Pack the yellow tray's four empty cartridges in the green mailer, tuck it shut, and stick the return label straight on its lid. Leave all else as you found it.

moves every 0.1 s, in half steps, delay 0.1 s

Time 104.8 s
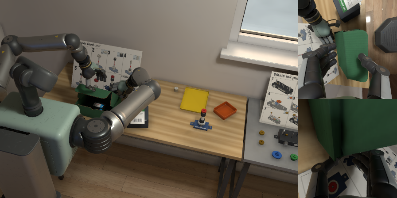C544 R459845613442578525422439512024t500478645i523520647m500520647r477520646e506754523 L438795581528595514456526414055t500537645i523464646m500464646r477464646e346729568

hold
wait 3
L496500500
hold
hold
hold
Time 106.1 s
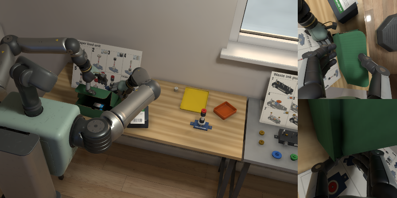C544 R459845613442578525422439512024t500478645i523520647m500520647r477520646e506754523 L439801579530594517450531419055t500537645i523464646m500464646r477464646e344728567

L497544494513500495500e494512503
L500544502e499524506
L503542512498500500500e503528506
L506538519490500503500e512526505
L506532523481500506500
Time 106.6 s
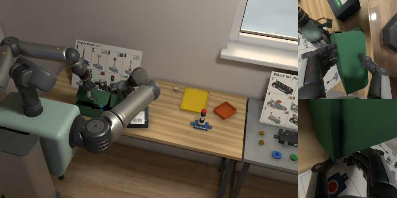C544 R459845613442578525422439512024t500478645i523520647m500520647r477520646e506754524 L439813580530593519450532420057t500539645i523464646m500464646r477464646e345733568

L508526525473500507500
L507524527469500509500t500498500i500500501
Ri500500499 L508520523473500509500
R498498498500498500500 L504516517481500506500t500495499i500502500m500502500r500502500
L500514504494500501500t500493499i500503500m500503500r500503500
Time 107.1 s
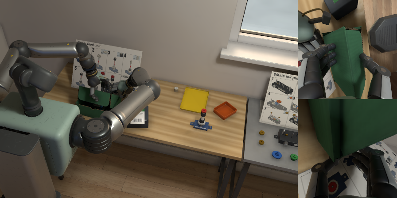C544 R459845613442578524422439512024t500478645i523520646m500520647r477520646e506754524 L441819586523597496449508415059t500541645i523463647m500464646r477464646e354737568

L496514496506500499500
L493518487519500496500
L493524485525500492500
Ri500500501 L493528485527500493500
L493528485527500493500
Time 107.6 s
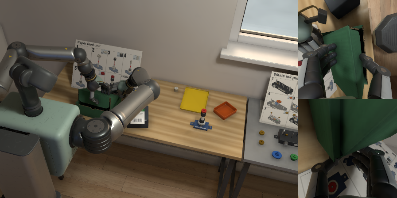C544 R459844613442578524422439512024t500478645i523519646m500520647r477520646e505754524 L440823584528595512449526418057t500540645i523465646m500465646r477466646e348740569

Ri500501501 L493528485525500490500
L495524489523500492500
L497516494
L498508496504500500500
L498504498
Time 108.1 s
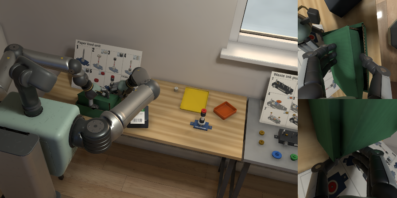C544 R459844613442578524422439512024t500478645i523520647m500520647r477520646e505754524 L440828582534590528451542423057t500539645i523465646m500465646r477465646e345743570

hold
Ri500501500 L498502500498500502500t500495500m500501500r500501500
L496500500491502505500t500498500i500501500
L494498501483504512500t500501500i500499500m500499500r500499500
L494496501478504518500
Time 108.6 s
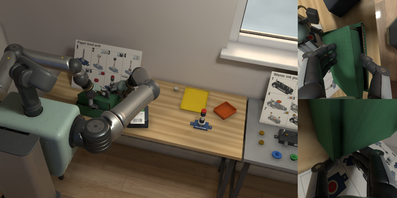C544 R459844613442578524422439512024t500478645i523520647m500520647r477520646e505754524 L440827582531593522448535422058t500540645i523464646m500465646r477465646e346742570

L492496499474504523500t500501500i500499500m500499500r500499500
L492496497473506525500i500499500m500499500r500499500
L492498495475506524500t500501500i500497500m500497500r500497500e562478488
L493500491478504522500t500506500i500492500m500492500r500491500e564470484
L493500491482504520500i500490500m500490500r500489500e568472481
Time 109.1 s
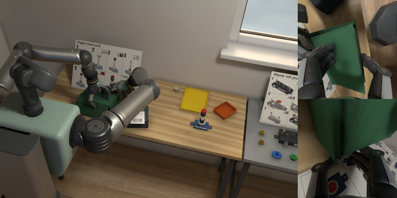C544 R459845613442578524422439512024t500478645i523521647m500520647r477520646e506754524 L438827581512599499441506420065t500543645i523459646m500460646r477460646e360736567

L495504493490502519500t500505500i500491500m500490500r500490500e558482482
Ri500500499 L496510496494502516500t500502500i500493500r500495500
L498510496497502514500m500499500r500500501e548492483
Ri500500499 L498510496499500510500m500502501e540488484
L496508496501500506500i500497501r500502500e527492489
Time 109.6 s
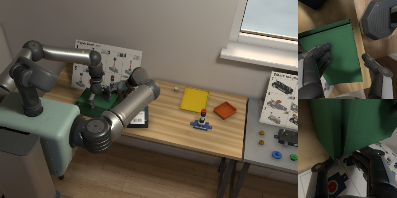C544 R459845613442578524422439512024t500478645i523520646m500520647r477520646e506754524 L438829581499600494439494421078t500547645i523452646m500452646r477452647e372732563

L496510496504500504500i500499501m500502500r500502500e521498492
Ri500500501 L497510494504500504500i500503501m500502500r500503500
L496510496504500502500m500503500r500501500
L496508496i500504500m500501500
Li500505500
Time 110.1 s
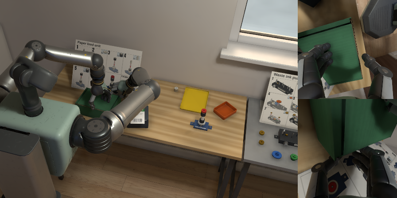C544 R459845613442578524422439512024t500478645i523521647m500520647r477520646e506754524 L438831580497600497439496421075t500547645i523451647m500454647r477454647e373732562

Ri500499500 L494502495500500502500i500505500
Li500505500
Rt500501500i500498500m500499500r500499500 L496498496i500503500m500502500r500502500
R504490496 L496478496t500496500i500506500m500506500r500505500
R509482495 L496454498500502502500t500493500i500507500m500509500r500509500
R513476495 L494446501500512502500t500489500i500510500m500511500r500511500
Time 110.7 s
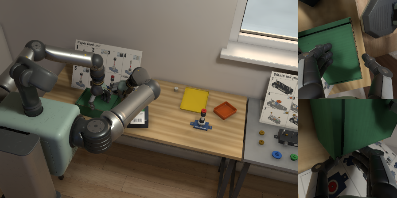C544 R460843613442578524422439512023t500479645i523519647m500519647r477519646e507753523 L438828580496600497439495421072t500546645i523455646m500457647r477456647e373729562

R515474495 L491454507500522502500t500490500i500511500m500512500r500512500
R517472496 L487472511500528502500t500489500i500512500m500512500r500512500
R515472495 L487492513500534500500t500489500i500512500m500512500r500512500
R515472495 L484500515500538500500t500488500i500512500m500512500r500512500
R515470493 L484500515502536502500t500488500i500512500m500510500r500511500e507486493
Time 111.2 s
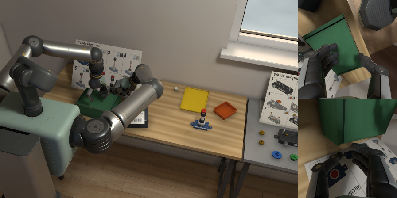C544 R465837612442578524422438512022t500479645i523519647m500519647r477519646e510748521 L435820583494600498421495439041t500532645i523471646m500473647r477473647e372724560

R517470490500502502500 L487498513502536502500t500489500i500506500m500505500r500505500
R520470484500504502500 L487498513500536502500t500494500i500505500m500504500r500504500
R521470476502506504500 L484498515500536502500t500499500i500501500m500501500r500501500
R517472468501510506500 L484500515500536500500t500494498i500504499m500505499r500505499
R518476460501512508500 L485500513500536500500t500498500i500501500m500501500r500501500
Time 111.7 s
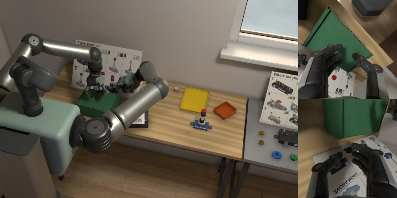C544 R470829608441576527424436514022t500479645i523519647m500519647r477519646e518745513 L432820587492600501405493469023t500522645i523480646m500481647r477481647e372720559

R517478455501514510500 L485498513502536502500t500496499i500501500m500501500r500502500
R515480455501516510500e546500444 L485498513502536502500t500492497i500504499m500503499r500504499
R515482453503514510500 L485500513500536500500t500500501i500501500m500499500r500499500
R515480455503514510500 L484500515500536500500t500502501
R515482455501514510500 L484498515502536502500i500499501e505490494
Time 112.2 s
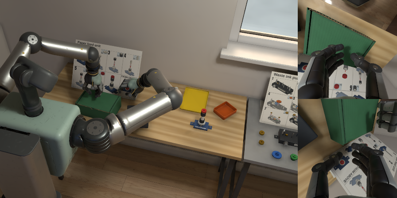C544 R475823596439570537433429523022t500479645i523519647m500519647r477519646e531745495 L428820592492600504400492504015t500516644i523483646m500484646r477484646e371718559

R515482455501514510500 L484500515502536502500e502492496
R515482453501514510500 L487500513500536500500t500501500e493506505
R515486453501514510500 L485500513500536500500e491508507
R515488455503514510500 L484500515500536502500e491508505
R515488455503514510500 L484498515502536502500e491510507
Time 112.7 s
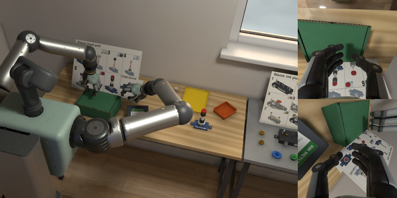C544 R480819585438564546444423531022t500479645i523519647m500519647r477519646e539748477 L425821596493599508408490537020t500520645i523482647m500482646r477482646e368717559

R515490455501514510500 L487498513502536500500
R512490457503514510500 L484500515500536500500
R512494457503514510500 L484500515500536502500e489510507
R515498455501516510500 L484500515500536502500
R515500455501516510500 L486500515500536502500e487510507
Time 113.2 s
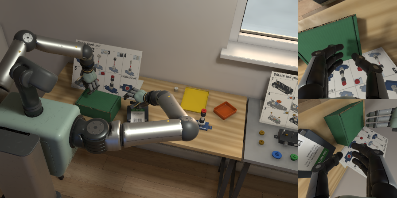C544 R484817573440557557456418536022t500479645i523519647m500519647r477519646e543751459 L422821600495599510427489567020t500520645i523482647m500482646r477482646e364718561

R515500455503514510500 L484498515502538500500e485510509
R515504455503514510500 L485498513502536500500
R512504457501514510500 L485498513500536500500
R512506457501514510500 L486498515500538502500e487510507
R514510457503514510500 L484500515502536502500e487512509
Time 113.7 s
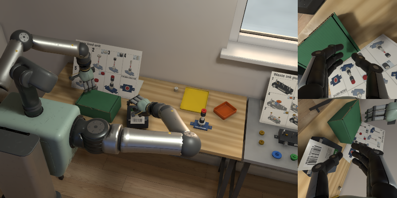C544 R488818562443551565469414540022t500479645i523519647m500519647r477519646e543753445 L419821604497599512451488586020t500520645i523482647m500482646r477482646e360718562

R512512459503514510500 L484500515502534500500e489504505
R512512459501516510500 L486500515500536500500e489508505
R512514457501516510500 L485500513500536502500e487512507
R512518457503514510500 L484500515502536502500
R512520459503514510500 L486498515502536500500e487506505
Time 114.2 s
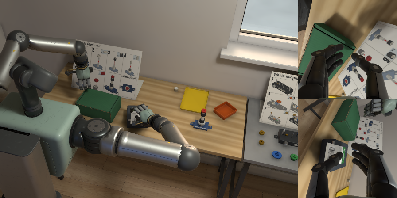C544 R493822551449544574483411542022t500479645i523519647m500519647r477519646e540753430 L415821609500599513484487598020t500520645i523482647m500482646r477482646e356720564

R512520461503514510500 L486498515500536500500e485514507
R510518465501512508500 L484500515500536502500
R507516471501510506500 L485500513500536502500
R506512477502508504500 L487498511502532500500e490504503
R504510482502506504500 L489498509502524500500e489510505
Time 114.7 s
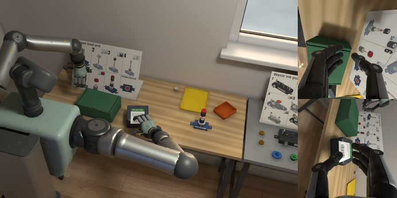C544 R496827541455539580496409541022t500479645i523519647m500519647r477519646e537753422 L412821613503599513519487597020t500520645i523482647m500482646r477482646e352721564

R503506488500504504500 L491500507500516500500e493514505
R501502494500502502500 L496498504500508500500
L496498500500502500500
hold
hold
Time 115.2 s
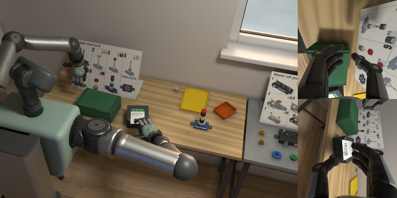C544 R497829538456537582500409541022t500479645i523519647m500519647r477519646e537753421 L410821615504599513532486594020t500520645i523482647m500482646r477482646e350722565

hold
L498500498
R498498500
hold
R498498500
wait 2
R495514510
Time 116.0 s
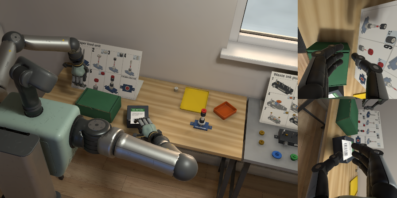C544 R497829539456537582500409541022t500479645i523519647m500519647r477519646e537753421 L411821615504599513532486594020t500520645i523482647m500482646r477482646e350722565

R492530519
R492534523
R492530523
R489520525
R489508527
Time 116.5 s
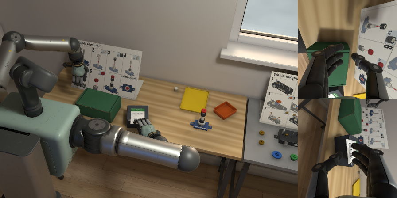C544 R496837545456537582500409541022t500479645i523519647m500519647r477519646e541756434 L411822615504599513532486594020t500520645i523482647m500482646r477482646e350722565

R491502525
R492500523
R495500514
hold
hold
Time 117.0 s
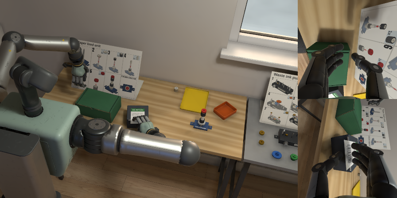C544 R494838550456537582500409541022t500479645i523519647m500519647r477519646e542757440 L411821615504599513532486594020t500520645i523482647m500482646r477482646e350722565

R496498498
Rt500502500i500498500m500498500r500499500
Rt500505500i500495500m500495500r500496500
Ri500495500m500495500
Rt500505500i500495500m500495500r500496500
Rt500505500i500495500m500495500r500496500
